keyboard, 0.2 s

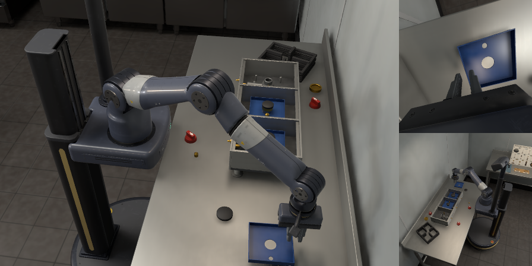R 265 1048 713, 0 100 0, -100 0 9, 20. Base. Camera 1095, 0 67 74, 100 0 0

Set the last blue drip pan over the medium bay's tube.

> f14
